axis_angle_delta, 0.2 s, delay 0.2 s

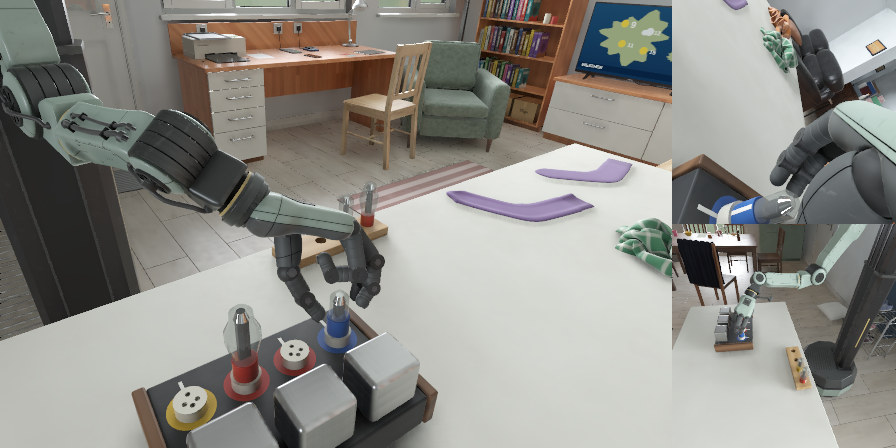R 684 395 126, 38 17 -91, 7 98 21, 38, tips 19 27 148, 31 85 150, 9 85 150, -13 50 75. Camera 1057 199 479, -77 39 -50, 43 90 4

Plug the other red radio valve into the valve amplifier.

position: -0.4 0.3 1.8; gripper: 5.3; thumb: 0.0 -0.7 0.0; index: 0.0 0.7 0.0; middle: 0.0 0.7 0.0; ring: 0.0 -0.2 0.5
